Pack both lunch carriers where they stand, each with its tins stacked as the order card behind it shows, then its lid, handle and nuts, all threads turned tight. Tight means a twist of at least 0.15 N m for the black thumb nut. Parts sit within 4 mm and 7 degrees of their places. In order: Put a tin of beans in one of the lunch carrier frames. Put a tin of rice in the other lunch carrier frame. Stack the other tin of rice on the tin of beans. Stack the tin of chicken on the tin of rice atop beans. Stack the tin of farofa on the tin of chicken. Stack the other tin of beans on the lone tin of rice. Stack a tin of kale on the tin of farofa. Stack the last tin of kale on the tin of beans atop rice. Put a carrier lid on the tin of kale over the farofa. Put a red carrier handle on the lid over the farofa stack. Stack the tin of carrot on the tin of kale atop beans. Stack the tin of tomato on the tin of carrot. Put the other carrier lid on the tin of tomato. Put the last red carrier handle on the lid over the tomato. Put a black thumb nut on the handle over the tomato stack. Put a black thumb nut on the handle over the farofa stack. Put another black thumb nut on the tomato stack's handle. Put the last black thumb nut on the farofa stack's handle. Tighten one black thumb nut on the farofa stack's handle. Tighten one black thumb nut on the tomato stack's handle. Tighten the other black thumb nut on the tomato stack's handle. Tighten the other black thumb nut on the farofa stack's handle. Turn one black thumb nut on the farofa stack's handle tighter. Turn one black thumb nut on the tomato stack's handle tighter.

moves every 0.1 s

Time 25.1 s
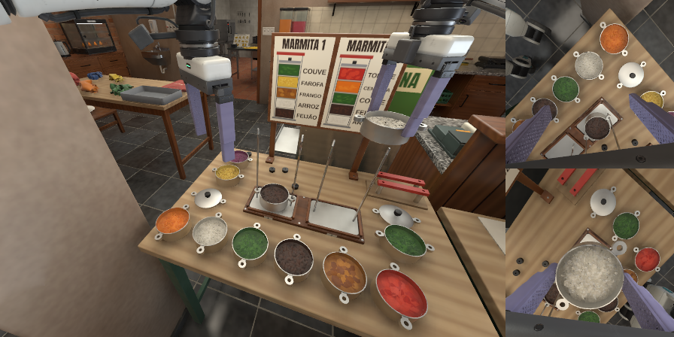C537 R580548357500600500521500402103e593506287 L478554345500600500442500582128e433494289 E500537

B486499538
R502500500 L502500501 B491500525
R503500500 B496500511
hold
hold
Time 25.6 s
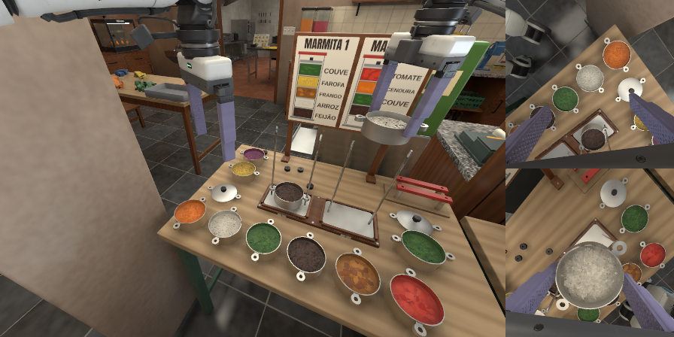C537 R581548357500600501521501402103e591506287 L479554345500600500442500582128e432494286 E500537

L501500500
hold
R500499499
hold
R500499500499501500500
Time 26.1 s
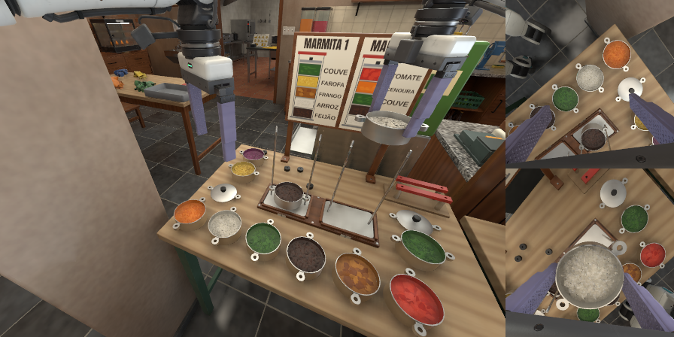C537 R581548357500600500520500402103e592506287 L479554345500600500442500582128e432494287 E500537

hold
hold
R500509498
R500520495
R500526495
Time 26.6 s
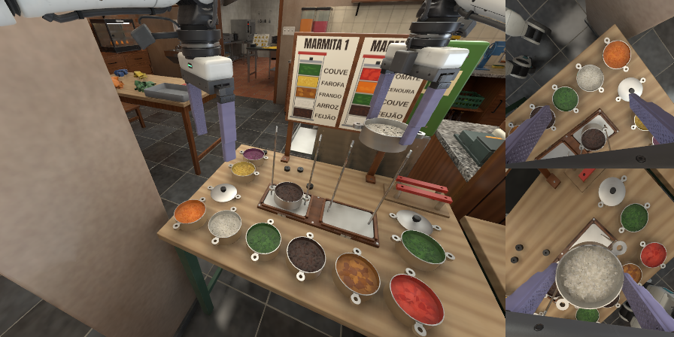C537 R580554356500600500520500402103e595507286 L479554345500600500442500582128e432494287 E500537

R500526497
R500520499
R500516500
R500521500
R500530499
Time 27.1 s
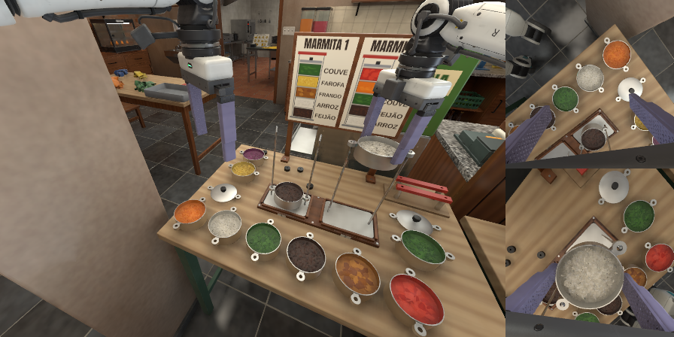C537 R581566356500600500520500402103e601513285 L479554345500600500442500582128e432494287 E500537

R500539500
R500545500
R500548500
R500548500
R500548499e505518501
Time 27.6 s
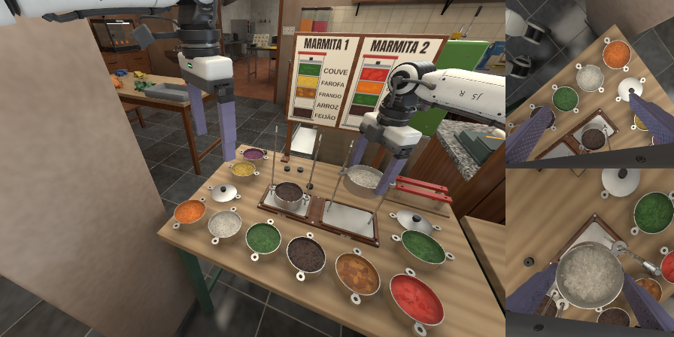C537 R581592356500600500520500402103e606523285 L479554345500600500442500582128e432494287 E500537

R499548499e503516501
R499547500
R500547500
R500545500
R500540500
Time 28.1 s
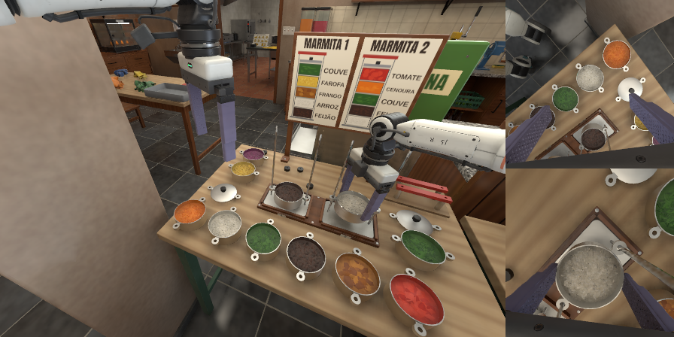C537 R580618356500600499520499402103e606534287 L479554345500600500442500582128e432494287 E500537

R499528500
R500516500
R500506500
hold
hold
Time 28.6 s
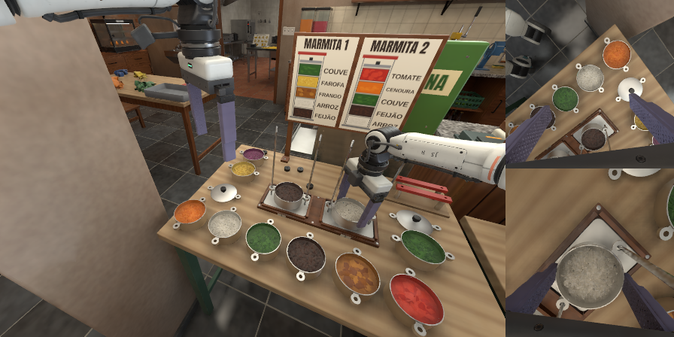C537 R580624356500600500520500402103e605538288 L479554345500600500442500582128e432494287 E500537

R500501499500500500525 L500506500
L500511500
R500500500 L500513500
R500498500 L500512500
R500491500 L500512500
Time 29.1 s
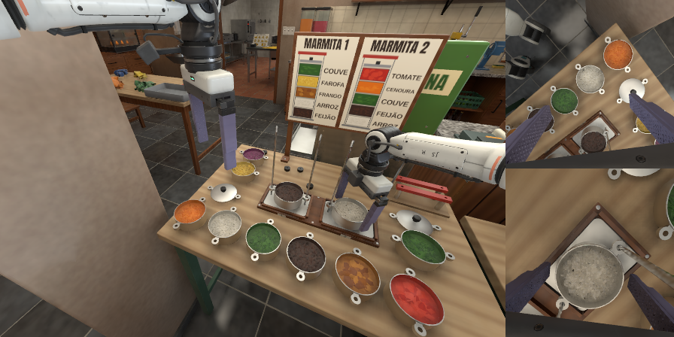C537 R580624355500600500520500402128e605538287 L479560345500600500442500582128e431496287 E500537

R500481500 L500513500
R500467500 L500513500
R500455500 L500513500
R500449500 L500513500
R500449500e499476497 L500512500
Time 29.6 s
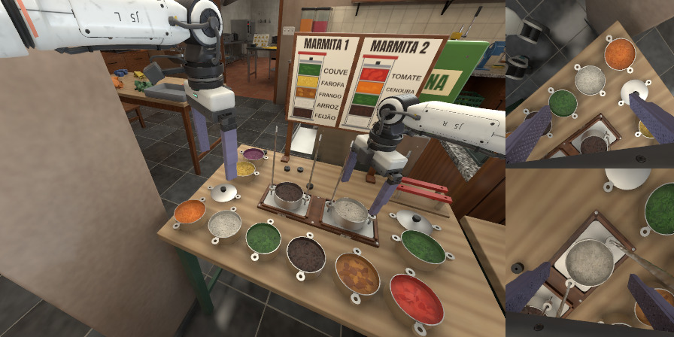C537 R580602356500600500520500402128e607530286 L479567345500600500442500582128e429498289 E500537

R501453499499498500500e498477496 L500513500
R503459496499496500500 L500513500
R506471485500491500500 L500513500
R509483473500486500500 L500512500
R509497461500481500500 L500512500
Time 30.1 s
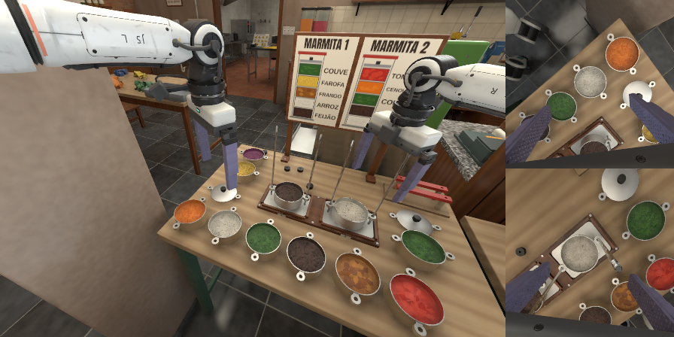C537 R583586347500600500536500407128e612521280 L479574345500600500442500582128e428501290 E500537

R505507453499476500500 L500513500
R498514451499471500500 L500513500
R490519452499469500500 L500513500
R482522455499468500500 L500513500
R477523459499467500500e510506486 L500513500
